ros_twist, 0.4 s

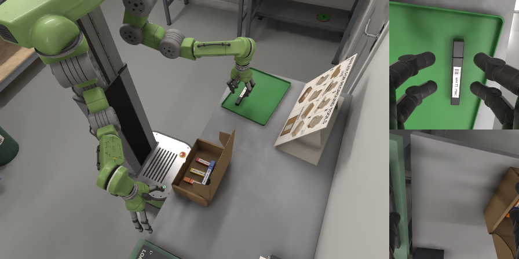R 393 -410 950, 23 6 -97, -24 97 0, 126, tips 19 -74 147, 18 74 147, -18 74 147, -18 -74 147. L 473 263 901, 0 -1 -100, -100 5 0, 40, tips 19 28 146, 18 -28 146, -18 -27 146, -18 27 146. Base. Camera 738 -583 1900, -31 47 -83, 90 44 -9

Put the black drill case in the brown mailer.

right_twist: {linear: {x: -0.001, y: -0.002, z: 0.000}, angular: {x: 0.00, y: 0.00, z: 0.00}}
right_gripper: {position: 0.126}
right_thumb: {thumb_x: 0.000, thumb_y: 0.000, thumb_z: 0.000}
right_index: {index_x: 0.000, index_y: 0.000, index_z: 0.000}
right_middle: {middle_x: 0.000, middle_y: 0.000, middle_z: 0.000}
right_ring: {ring_x: 0.000, ring_y: 0.000, ring_z: 0.000}
left_twist: {linear: {x: -0.003, y: 0.080, z: -0.075}, angular: {x: -0.01, y: 0.01, z: -0.03}}
left_gripper: {position: 0.031}
left_thumb: {thumb_x: 0.000, thumb_y: -0.016, thumb_z: -0.002}
left_index: {index_x: 0.000, index_y: 0.023, index_z: -0.004}
left_middle: {middle_x: 0.000, middle_y: 0.022, middle_z: -0.004}
left_ring: {ring_x: 0.000, ring_y: -0.022, ring_z: -0.004}
cmd_vel: {linear: {x: 0.000, y: 0.000}, angular: {z: 0.000}}
